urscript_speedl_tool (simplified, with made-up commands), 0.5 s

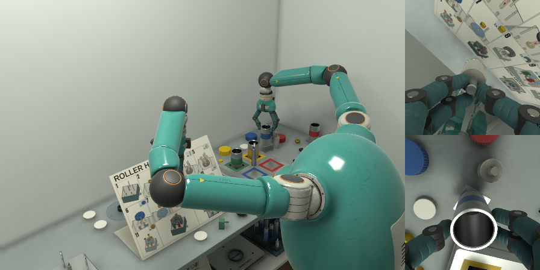R 266 854 1692, 2 100 -2, 88 -3 -48, 40, tips 0 -29 145, 12 29 147, -12 28 146. L -101 711 1094, -1 100 0, 12 0 99, 3, tips 0 11 145, 12 -11 147, -12 -6 145. Base. Camera 979, -2 46 89, 100 4 0

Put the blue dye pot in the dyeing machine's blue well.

right: speedl(in_tool([-0.124, 0.169, -0.048, -0.02, -0.01, -0.11]), a=5)
right: rq_move(204)
right: set_thumb([0.000, -0.006, 0.003])
right: set_index([0.000, 0.004, 0.001])
right: set_middle([0.000, 0.004, 0.001])
left: speedl(in_tool([0.000, 0.000, 0.000, 0.00, 0.00, 0.00]), a=5)
left: rq_move(255)
left: set_thumb([0.000, 0.000, 0.000])
left: set_index([0.000, 0.000, 0.000])
left: set_middle([0.000, 0.000, 0.000])
set_base([0.000, 0.000, 0.000])
